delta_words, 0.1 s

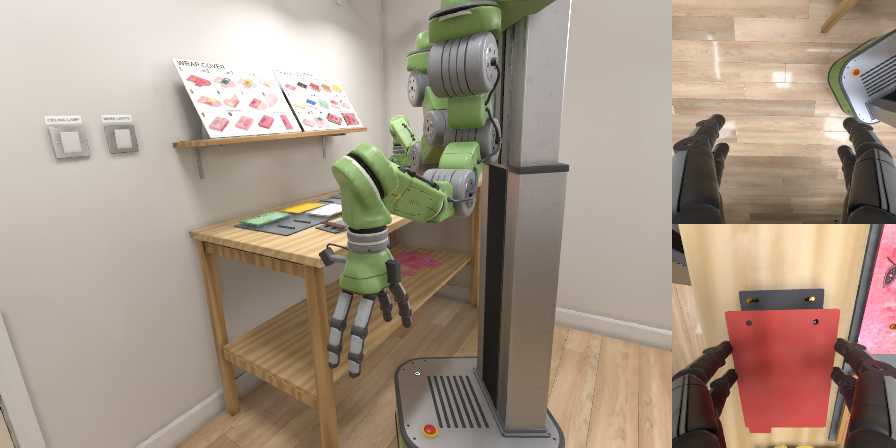R 253 264 1506, -1 100 0, -81 0 59, 110, tips 18 -64 147, 18 62 147, -18 62 147, -18 -64 147. L 34 318 500, 0 100 0, 63 0 78, 126, tips 18 74 147, 18 -74 147, -18 -74 147, -18 74 147. Base. Camera 324, -2 25 97, 100 7 0

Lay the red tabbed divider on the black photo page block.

R left 3 down 1 near 4 tipaway 0 close 15t500508501i500488502m500487502r500517503 L right 0 B500500500
